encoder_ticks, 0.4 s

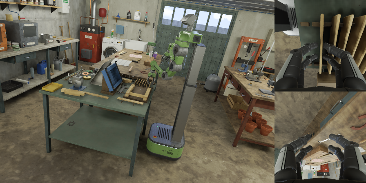R joints 75 -21 72 79 141 134 20, 240 -621 254, 27 -33 -91, 77 64 0, 48, tips 18 -32 147, 18 32 146, -18 32 146, -18 -32 146. L joints -52 6 19 79 132 131 5, 340 -141 34, 0 0 -100, 100 -1 0, 12, tips 18 14 146, 18 -14 147, -18 -14 147, -18 14 147. Torso joints 767. Base. Camera 148 2055 833, 14 -91 -39, -97 -21 14
2902,1806,2866,2942,3651,3575,2278,48,18,-32,147,18,32,146,-18,32,146,-18,-32,146,1451,2118,2259,2948,3554,3536,2101,12,18,14,146,18,-14,147,-18,-14,147,-18,14,147,767,0,0,2048

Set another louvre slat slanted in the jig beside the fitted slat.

2901,1807,2866,2942,3651,3575,2278,49,18,-32,147,18,32,146,-18,32,146,-18,-32,146,1453,2123,2257,2942,3556,3534,2100,0,18,5,145,18,-3,145,-18,-4,145,-18,4,145,767,0,0,2048
